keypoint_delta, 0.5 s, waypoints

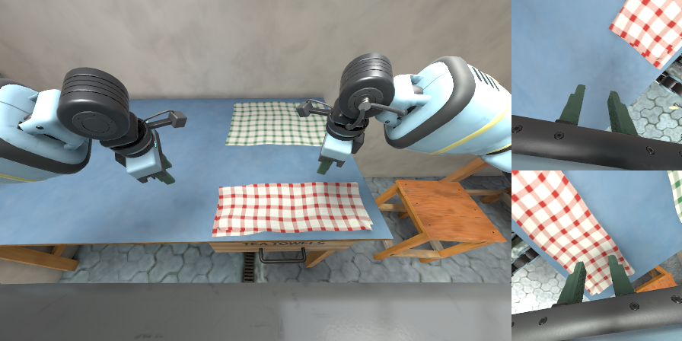R 175 332 286, 4 99 12, 38 -13 92, 33. L -217 332 256, -1 98 20, 38 19 -90, 35. Base. Head 0 52. Camera 1305, 0 78 62, 100 0 0

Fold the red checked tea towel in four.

R407529525478498484530507456 L515530468523497513477505478 B500500500 E499499
